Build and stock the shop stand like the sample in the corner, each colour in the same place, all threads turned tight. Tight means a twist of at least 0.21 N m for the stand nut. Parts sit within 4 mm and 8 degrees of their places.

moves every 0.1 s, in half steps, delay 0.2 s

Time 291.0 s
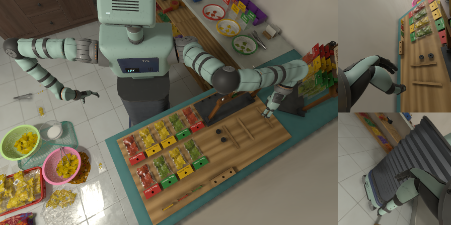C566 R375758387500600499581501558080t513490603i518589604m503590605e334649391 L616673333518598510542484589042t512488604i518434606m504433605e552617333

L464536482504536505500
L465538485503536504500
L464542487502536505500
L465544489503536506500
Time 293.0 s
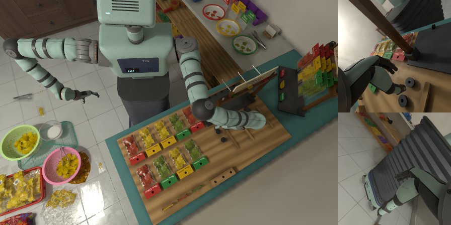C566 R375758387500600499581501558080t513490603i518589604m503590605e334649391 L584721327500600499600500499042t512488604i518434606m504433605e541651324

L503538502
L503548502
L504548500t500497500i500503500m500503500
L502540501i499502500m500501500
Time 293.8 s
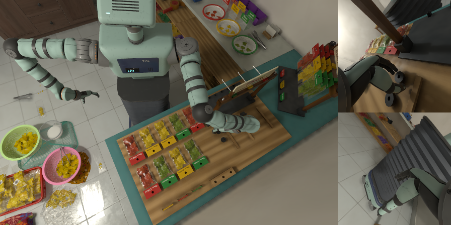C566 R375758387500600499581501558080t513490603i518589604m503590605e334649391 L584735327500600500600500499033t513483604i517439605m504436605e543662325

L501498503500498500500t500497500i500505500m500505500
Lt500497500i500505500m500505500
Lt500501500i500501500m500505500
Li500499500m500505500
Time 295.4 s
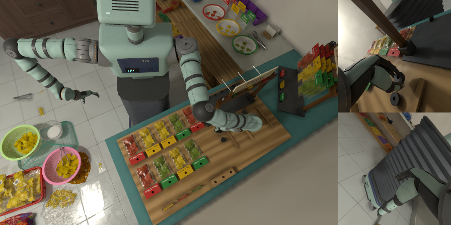C566 R375758387500600499581501558080t513490603i518589604m503590605e334649391 L585729327500600500600500500022t513480604i518444605m504447605e543656324

L501470503
L505440503501496498500
L520426502503484495500
L531424501505472491500t501492498i499506498m500503499
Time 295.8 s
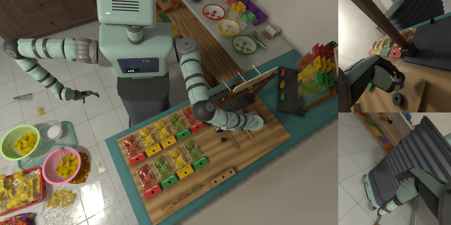C566 R375758387500600499581501558080t513490603i518589604m503590605e334649391 L585723327501600500600499502022t513480604i518444605m504447605e542652324

L538424501506466490500
L540426502505464491500t501491498
L542428503503464490500i500506499m500503499
L541430505503464490500
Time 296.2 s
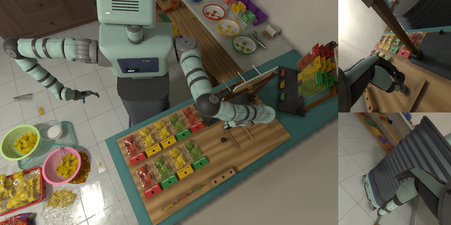C566 R375758387500600499581501558080t513490603i518589604m503590605e334649391 L593706327507600505596491525022t513480604i517445605m503448605e545639325

L539434508502464492500
L537438512501464494500
L538442514500464496500
L540444515500464496500
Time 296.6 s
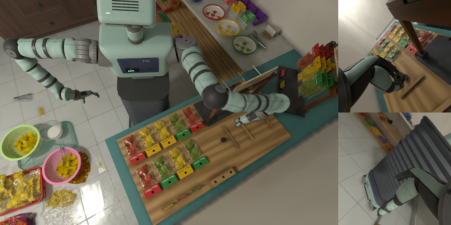C566 R375758387500600499581501558080t513490603i518589604m503590605e334649391 L603690329512599510583485554022t513480604i518445605m503448605e549629328

L540448518500464496500
L538452522500464496500
L538454526497462496500
L537456528497462496500
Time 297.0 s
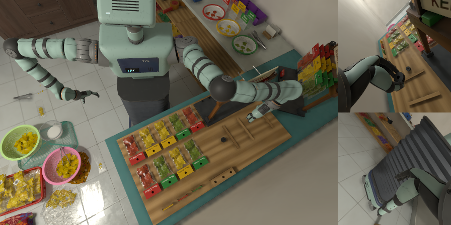C566 R375758387500600499581501558080t513490603i518589604m503590605e334649391 L610681332511598513567482572022t513480604i518445605m503448605e554621332

L536460529497464496500
L537462532497464498500
L536464534497464498500
L535466536497464498500
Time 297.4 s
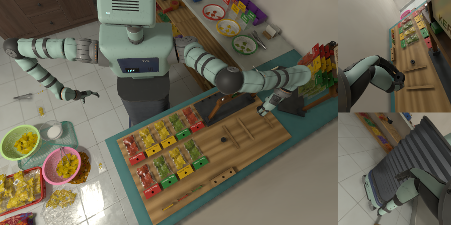C566 R375758387500600499581501558080t513490603i518589604m503590605e334649391 L618672339509599514543483589022t513480604i518445605m503448605e558616337

L535470536497464498500
L534470537497464498500
L535470540495464497500
L534474542495464497500
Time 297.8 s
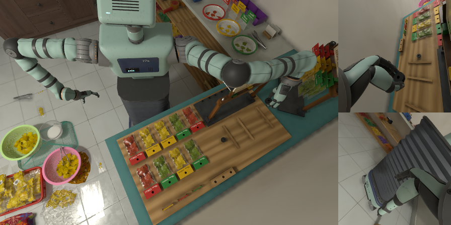C566 R375758387500600499581501558080t513490603i518589604m503590605e334649391 L627664347506599513513486598022t513480604i518445605m503448605e562612341

L531476543497464498500
L531476543497464498500
L531478543495462497500
L528480543495462497500
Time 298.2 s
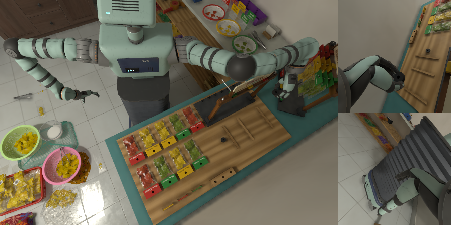C566 R375758387500600499581501558080t513490603i518589604m503590605e334649391 L633660355504599512489489599022t513480604i518445605m503448605e566610345

L526482544497464498500
L526484544496464500500
L523486545496464500500t500491498
L520488546497464498500
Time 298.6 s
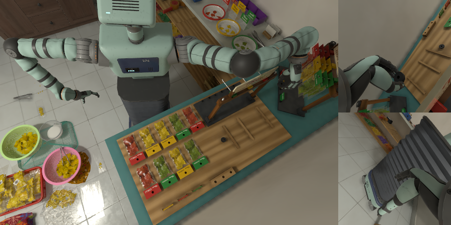C566 R375758387500600499581501558080t513490603i518589604m503590605e334649391 L639656364502600509461493592022t513480604i518445605m503448605e570609348

L516492546495464497500
L513494546494464499500
L508498548496464500500
L503504548496462500500
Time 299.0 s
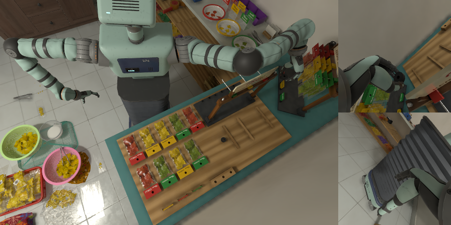C566 R375758387500600499581501558080t513490603i518589604m503590605e334649391 L643655374501600505437497578021t512480604i518445605m503448605e572609350

L498508545496464500500
L494508543496466500500
L494506536496472500500
L495504525497480501500
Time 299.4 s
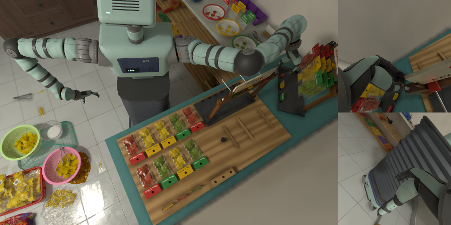C566 R375758387500600499581501558080t513490603i518589604m503590605e334649391 L643657384500600502418499557021t512480604i518445605m503448605e573611350

L498502515
L500500504500498500500
hold
hold
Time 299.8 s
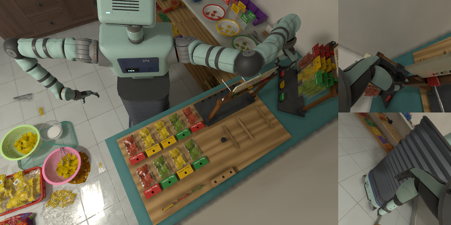C566 R375758387500600499581501558080t513490603i518589604m503590605e334649391 L642658387500600500413500549021t512480604i518445605m503448605e573612350

hold
L501510503
L500522500499500502500
L500522500
L502516501
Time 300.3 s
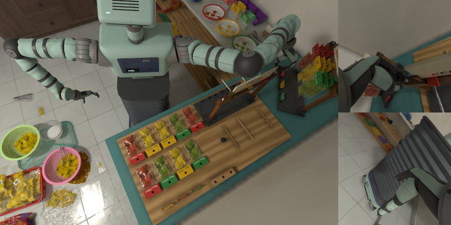C566 R375758387500600499581501558080t513490603i518589604m503590605e334649391 L642660387499600500413500550021t512480604i518445605m503448605e574613349

L501508503
hold
hold
hold
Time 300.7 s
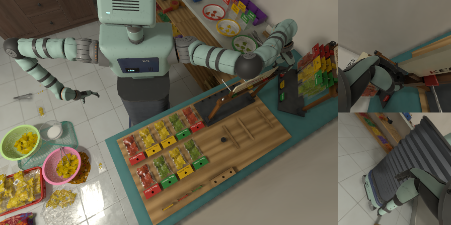C566 R375758387500600499581501558080t513490603i518589604m503590605e334649391 L642663387499600500413499549021t512480604i518445605m503448605e574614349

hold
L500504500
L500510500497500501500
L499506502
hold
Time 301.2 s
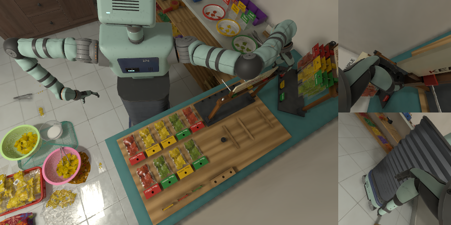C566 R375758387500600499581501558080t513490603i518589604m503590605e334649391 L642664386499600499413499550021t512480604i518445605m503448605e575614349

hold
Lt502490498i499507498m501502500
hold
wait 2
L498496503
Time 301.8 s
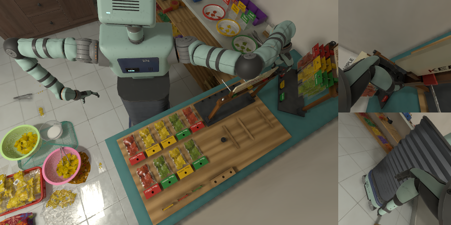C566 R375758387500600499581501558080t513490603i518589604m503590605e334649391 L642665386499600499413500550022t513480604i517445605m504447606e575614349

hold
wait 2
L499498502501506498500t501488498i500508498m500504499
L499500502504516497500
L499498502503546499500i500509497
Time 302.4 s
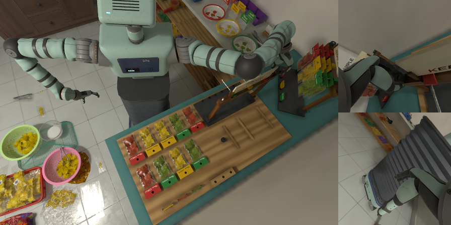C566 R375758387500600499581501558080t513490603i518589604m503590605e334649391 L642665386499600499413500550022t513480604i517445605m504447606e575614349

L500498500500580500500t501487497
L501500503499598502500
L501500503499606502500t501486496m500503498
L502498501498608499500
